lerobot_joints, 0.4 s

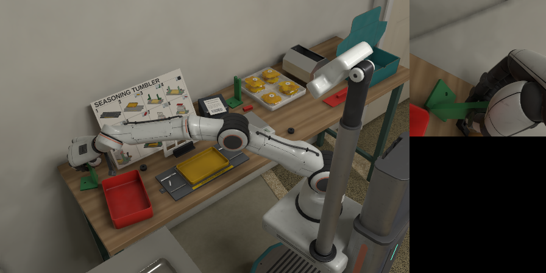R joints -40 54 45 -38 43 -18, 791 510 103, 44 -29 -85, 60 80 4, 6, tips 22 51 176, 34 77 178, 9 79 177, -14 58 81, -31 59 73. Torso joints 445. Base. Camera -387 925 1218, 57 -50 -66, -70 -71 -7
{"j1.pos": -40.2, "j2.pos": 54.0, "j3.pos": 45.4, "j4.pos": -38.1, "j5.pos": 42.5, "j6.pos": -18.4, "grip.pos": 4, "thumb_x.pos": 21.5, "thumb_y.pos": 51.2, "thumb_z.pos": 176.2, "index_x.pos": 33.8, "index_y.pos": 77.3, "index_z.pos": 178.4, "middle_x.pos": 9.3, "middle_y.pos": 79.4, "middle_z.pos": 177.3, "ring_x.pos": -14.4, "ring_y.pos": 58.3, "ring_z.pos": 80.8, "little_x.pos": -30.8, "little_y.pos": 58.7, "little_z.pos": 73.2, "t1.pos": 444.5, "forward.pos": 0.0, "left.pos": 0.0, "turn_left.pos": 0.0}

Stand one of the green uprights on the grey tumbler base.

{"j1.pos": -40.0, "j2.pos": 53.9, "j3.pos": 38.9, "j4.pos": -35.4, "j5.pos": 49.0, "j6.pos": -26.3, "grip.pos": 0, "thumb_x.pos": 25.6, "thumb_y.pos": 81.2, "thumb_z.pos": 164.2, "index_x.pos": 30.5, "index_y.pos": 61.7, "index_z.pos": 171.3, "middle_x.pos": 8.1, "middle_y.pos": 66.5, "middle_z.pos": 170.7, "ring_x.pos": -14.3, "ring_y.pos": 60.3, "ring_z.pos": 79.1, "little_x.pos": -30.7, "little_y.pos": 59.6, "little_z.pos": 72.5, "t1.pos": 444.7, "forward.pos": 0.1, "left.pos": -0.1, "turn_left.pos": 0.0}
